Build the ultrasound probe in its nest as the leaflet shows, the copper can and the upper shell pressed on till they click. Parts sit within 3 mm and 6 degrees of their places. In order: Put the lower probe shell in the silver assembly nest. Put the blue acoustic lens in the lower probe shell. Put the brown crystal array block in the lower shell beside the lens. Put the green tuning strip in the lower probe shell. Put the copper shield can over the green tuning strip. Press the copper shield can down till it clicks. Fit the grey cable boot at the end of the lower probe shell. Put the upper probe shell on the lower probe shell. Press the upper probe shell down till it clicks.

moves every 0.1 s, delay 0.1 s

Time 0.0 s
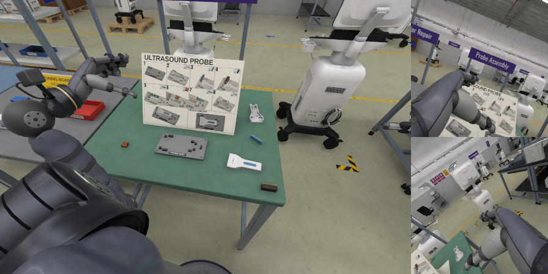C548 R601562317457537582589501546096t515488623i521606624m504606625r487607622l472604602e616599208 L447560358583532546530543415096t515512623i521394624m504394625r487393622l472396602e436631296 E535548

hold
Lm500502500
Li498500500m500519499r500511501l500502501
Li496500500m500544485r500542494l502524507
Li495500500m502556462r502564467l506554496
Lm502543456r503553448l507562468
Li498500500m502519468r502524454l504539454
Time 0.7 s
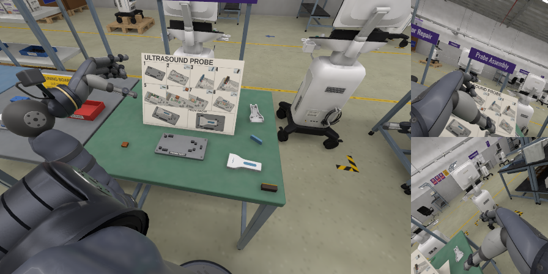C548 R601562317457537583589501546096t515488623i521606624m504606625r487607622l472604602e616599208 L447560358583532546530543415077t515512623i517395624m505447601r488448604l476435606e436631296 E535548

Lm501505486r501504475l502513462
Lm500501494l500499483
Lt500499500i499501500m500500495r500500496l501500495
L500500502499503499500t500491501i499509501l501500498
L499500506498507496500t500488501i500511501
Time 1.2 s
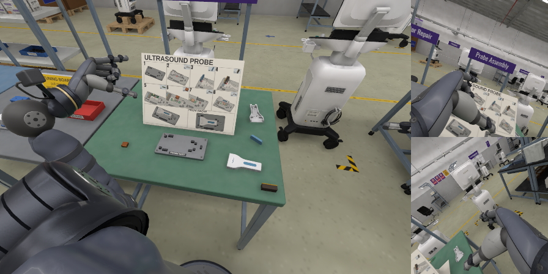C548 R601562317457537583589501546096t515488623i521606624m504606625r487607622l472604602e616599208 L447560358583532545530543415070t515511623i515396624m506457575r490460567l479461561e436631296 E535548

L498499512496513494500t500485501i500515501l500500499
L498498517494520492500t500487500i500513500
L498495523490526492500t500491501i500509501
L499493529486529495500t501470497i502529497m500500497r500500498l500500498
L500491533481529500500t500489500i500509500m500500499r500500499l500500499
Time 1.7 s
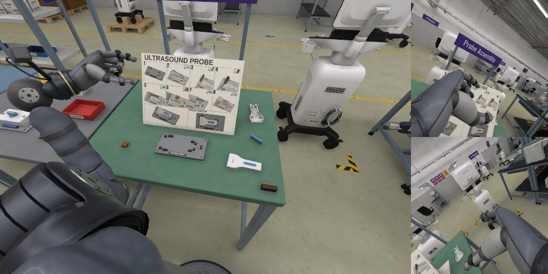C548 R601562317457537583589501546096t515488623i521606624m504606625r487607622l472604602e616599208 L447558365597524510502529404041t515492625i515416626m506456574r490460566l479461560e429625304 E535548

L501489534478527507500t502472494i503526494m500500498r500500498l500500498e452445534
L501488535475520513500t500514501i499485501m500500502r500500501l501500501e447433529
L502488535473512519500t499515501
L501490530475504521500r500500502
L501492523480496519500
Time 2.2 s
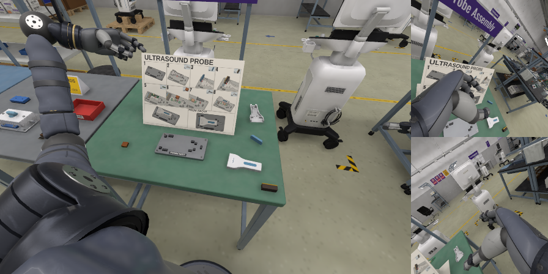C548 R601562317457537583589501546096t515488623i521606624m504606625r487607622l472604602e616599208 L447553382585535460465481408033t515486625i515419626m506456574r490460565l479461559e405594322 E535548

L502494520483492517500e488451510
L501495518485490516500e495458510
L500495517486488515500e499464508
L500497516487486514500e507474512
L500497516486484514500e514481514
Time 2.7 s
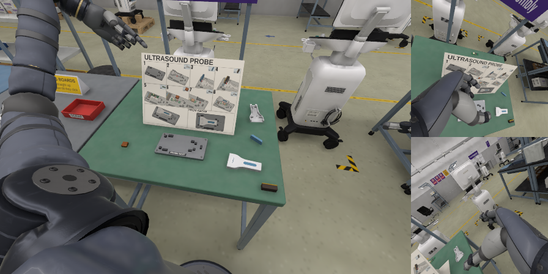C548 R601561317457537583589501546096t515488623i521606624m504606625r487607622l472604602e616599208 L447550392579547461491446416040t515491625i515416626m506456574r490460566l479461560e399567327 E535548

L502497518484478514500e516480516
L501497519483473515500e515478514
Re500499500 L501498518484470514500e515478512
Re500500499 L501499518485469512500e514479510
L501503517485467509500e513482508
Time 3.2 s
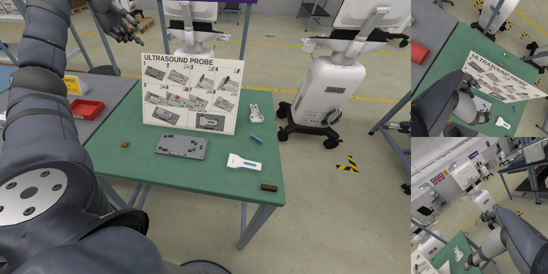C548 R601561317457537583589501546096t515488623i521606624m504606625r487607622l472604602e616599208 L447550402579559482540428443040t515491625i515416626m506456574r490460566l479461560e407556335 E535548

L501506516486467508500e511482506
L501509515487468506500e510485505
L500511514489470505500e511489506
L501513511491475503500e509494505
L501513509493480502500
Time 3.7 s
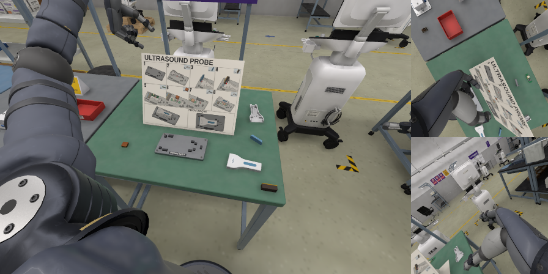C548 R601562317457537583589501546096t515488623i521606624m504606625r487607622l472604602e616599208 L447555412573567511568427494040t515491625i515416626m506456574r490460566l479461560e413547338 E535548

L501513506495486501500
L500511503497491501500
hold
L500500500499499500500
hold
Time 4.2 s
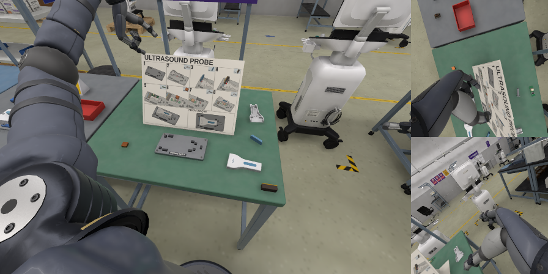C548 R601562317457537582589501546096t515488623i521606624m504606625r487607622l472604602e616599208 L447560414569569520569428512040t515491625i515416626m506456574r490460566l479461560e415548339 E535548

L500500500
R500499500 L500499500
R500494500e500495500 L500494500e499494499
R500487500e500487500 L500487500e499487499
R500480499e500480500 L500480500e499481500
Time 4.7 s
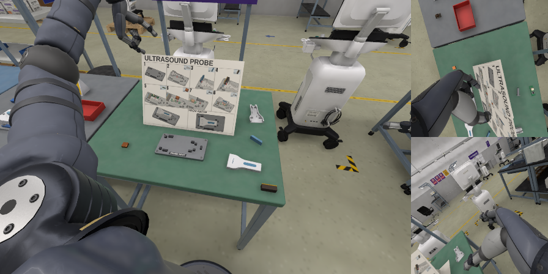C548 R601561317457537582589501546096t515488623i521606624m504606625r487607622l472604602e616599208 L447559414569569520569428512040t515491625i515416626m506456574r490460566l479461560e416548340 E535548

R500475499e501477501 L500475499e500477500
R500472499e502475503 L500472499e502476501
R500476500e501477502 L500476500e501478501
R500480500e500479500 L501480500e500479500
R500481500e500480499 L500481500e499480500
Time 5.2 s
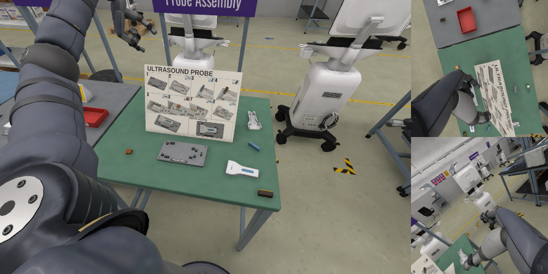C548 R601560317457537583589501546096t515488623i521606624m504606625r487607622l472604602e617599209 L447558414569569520569428512040t515491625i515416626m506456574r490460566l479461560e416547340 E535548

R500480500e500480499 L499480500e499481500
R500478500e500479500 L500478500e500479500
R500479500e500479500 L501479500e499479500
R500480499e500479500 L500479500e499479500
R500481499e500481499 L500481500e498481499
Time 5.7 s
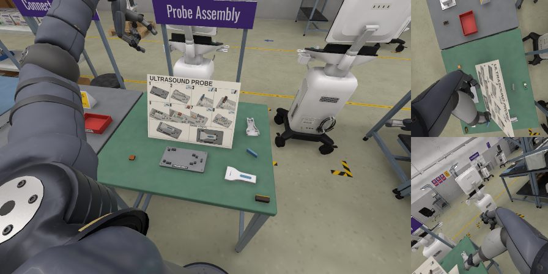C548 R601560317457537582589501546096t515488623i521606624m504606625r487607622l472604602e617599209 L447558414569569520569428512040t515491625i515416626m506456574r490460566l479461560e416547340 E535548

R500485500e498483497 L500485500e497484499
R500492500e498490497 L500492500e497490499
hold
hold
hold
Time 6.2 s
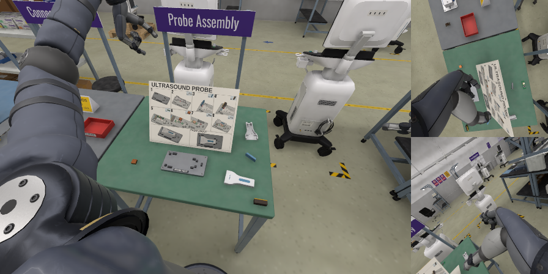C548 R601562317457537582589501546096t515488623i521606624m504606625r487607622l472604602e616599208 L447560414569569520569428512040t515491625i515416626m506456574r490460566l479461560e416547340 E535548

hold
L500499499
B500500504
B500500514
B500500529
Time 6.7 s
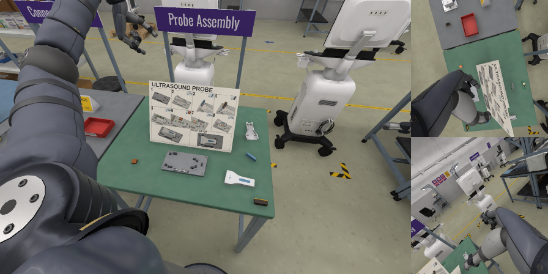C548 R601562317457537583589501546096t515488623i521606624m504606625r487607622l472604602e616599208 L447560414569570520569428512040t515491625i515416626m506456574r490460566l479461560e416547340 E535548

R498500501 L497500500 B500500542
B500500553
R497499501 L496500500 B500500562
R498499501 B500500569
B500500574
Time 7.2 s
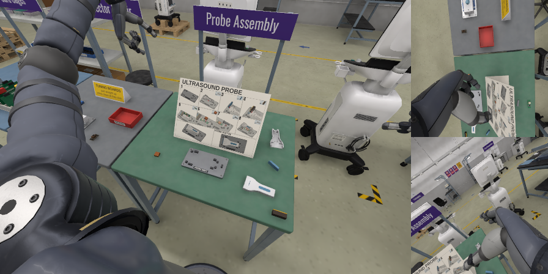C548 R600562317457537582589501546096t515488623i521606624m504606625r487607622l472604602e616599205 L446560414569570520569428512040t515491625i515416626m506456574r490460566l479461560e418547341 E535548

B500500576
B500500576
L499500499 B500500574
B500500569
B500500562
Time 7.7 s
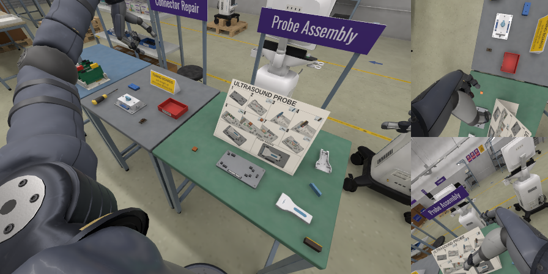C548 R600562317457537582589501546096t515488623i521606624m504606625r487607622l472604602e616599205 L446560414569569520569428512040t515491625i515416626m506456574r490460566l479461560e418547341 E535548

L502499500 B500500553
B500500543
R502500498 B500500530
L502499499 B500500516
R502500498 L503499499 B502500508
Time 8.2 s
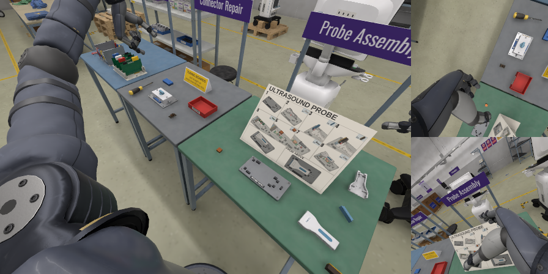C548 R601562317457537582589501546096t515488623i521606624m504606625r487607622l472604602e616599208 L447560414569569520569428512040t515491625i515416626m506456574r490460566l479461560e416547340 E535548

B510500514
B522501530
L500502504 B534501547
R499502508 L498504507 B543502559
R499502508 B549503566
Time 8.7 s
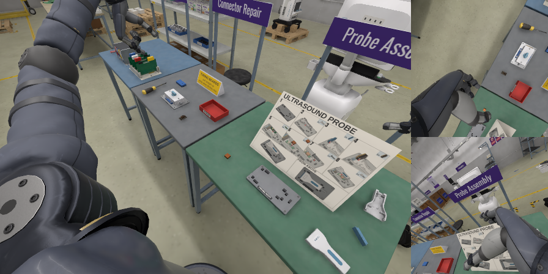C548 R601561317457536583589501546096t515488623i521606624m504606625r487607622l472604602e615599205 L447559414569569520569428512040t515491625i515416626m506456574r490460566l479461560e416547341 E535548

B550503569
L498500499 B547503564
B542502557
B533502546
L501499498 B522501531
